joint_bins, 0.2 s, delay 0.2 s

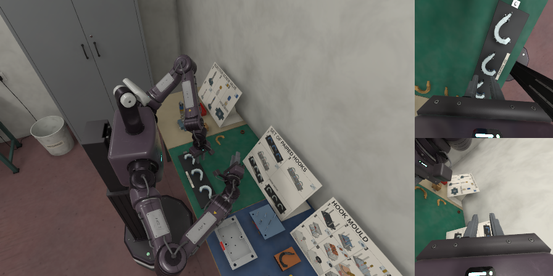R joints 77 76 -94 121 7 25 -164, 491 -74 304, 34 94 -1, 45 -16 88, 26. L joints 131 17 -121 129 -53 20 -43, 332 49 149, -1 0 -100, -87 -49 1, 26. Torso joints 702. Base. Camera 248 -741 1207, 10 66 -74, 99 -16 0

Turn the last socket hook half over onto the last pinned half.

done
